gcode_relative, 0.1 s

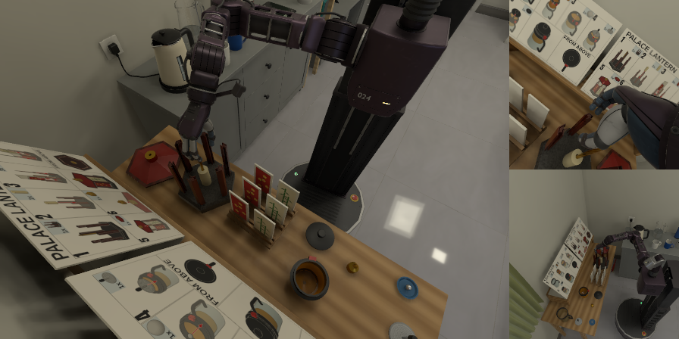R 490 -339 256, 6 14 -99, 99 -10 4, 42, tips 13 12 104, 20 66 105, 5 67 106, -8 34 56, -18 33 49. Base. Camera 758 -68 732, -48 -24 -84, -45 89 1

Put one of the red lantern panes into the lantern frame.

G91 G1 X6.8 Y19.7 Z-9.7 A-1.5 B-1.1 C-1.3 S42.2
